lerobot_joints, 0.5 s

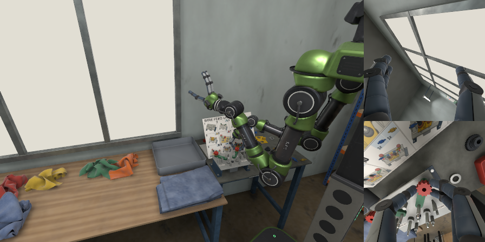R joints -22 5 97 14 -65 159, 515 -23 108, -1 -1 -100, -75 -66 1, 23, tips 0 -22 145, 12 18 146, -12 18 146. L joints 13 0 144 1 -55 0, 561 326 630, 77 16 62, 60 13 -79, 126, tips 0 75 145, 12 -74 147, -12 -74 147. Torso joints 729. Base. Camera -204 973 924, 73 -52 -45, -58 -81 -1
{"right_j1.pos": -21.7, "right_j2.pos": 4.6, "right_j3.pos": 97.2, "right_j4.pos": 13.7, "right_j5.pos": -64.7, "right_j6.pos": 158.7, "right_grip.pos": 18, "right_thumb_x.pos": 0.0, "right_thumb_y.pos": -22.4, "right_thumb_z.pos": 144.6, "right_index_x.pos": 11.5, "right_index_y.pos": 17.9, "right_index_z.pos": 146.0, "right_middle_x.pos": -11.5, "right_middle_y.pos": 17.8, "right_middle_z.pos": 145.8, "left_j1.pos": 12.6, "left_j2.pos": -0.3, "left_j3.pos": 143.9, "left_j4.pos": 0.7, "left_j5.pos": -55.5, "left_j6.pos": -0.4, "left_grip.pos": 100, "left_thumb_x.pos": 0.0, "left_thumb_y.pos": 75.2, "left_thumb_z.pos": 145.4, "left_index_x.pos": 11.5, "left_index_y.pos": -74.0, "left_index_z.pos": 146.6, "left_middle_x.pos": -11.5, "left_middle_y.pos": -74.0, "left_middle_z.pos": 146.6, "t1.pos": 729.1, "forward.pos": 0.0, "left.pos": 0.0, "turn_left.pos": 0.0}

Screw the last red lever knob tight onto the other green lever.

{"right_j1.pos": -17.0, "right_j2.pos": 9.2, "right_j3.pos": 91.6, "right_j4.pos": 35.6, "right_j5.pos": -82.3, "right_j6.pos": 116.4, "right_grip.pos": 23, "right_thumb_x.pos": 0.0, "right_thumb_y.pos": -25.3, "right_thumb_z.pos": 144.8, "right_index_x.pos": 11.5, "right_index_y.pos": 21.3, "right_index_z.pos": 146.1, "right_middle_x.pos": -11.5, "right_middle_y.pos": 21.3, "right_middle_z.pos": 145.9, "left_j1.pos": 12.5, "left_j2.pos": -0.2, "left_j3.pos": 143.8, "left_j4.pos": 0.6, "left_j5.pos": -55.4, "left_j6.pos": -0.4, "left_grip.pos": 100, "left_thumb_x.pos": 0.0, "left_thumb_y.pos": 75.2, "left_thumb_z.pos": 145.4, "left_index_x.pos": 11.5, "left_index_y.pos": -74.1, "left_index_z.pos": 146.5, "left_middle_x.pos": -11.5, "left_middle_y.pos": -74.1, "left_middle_z.pos": 146.5, "t1.pos": 729.1, "forward.pos": -0.1, "left.pos": 0.0, "turn_left.pos": 0.0}
